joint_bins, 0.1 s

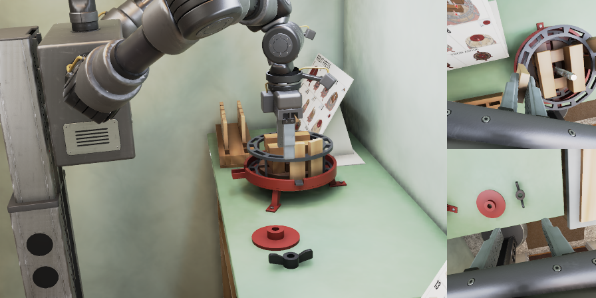R joints 139 49 -127 122 -76 27 -19, 430 -358 272, 0 0 -100, -8 -100 0, 60. L joints 127 17 -126 99 -52 21 -38, 584 137 260, 21 -12 -97, -50 -87 0, 11. Torso joints 711. Base. Camera 141 -1444 676, 14 93 -34, 98 -17 -6

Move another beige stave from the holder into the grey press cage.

128 128 128 128 128 128 128 139 126 120 125 113 135 141 92 0 128 128 128 128
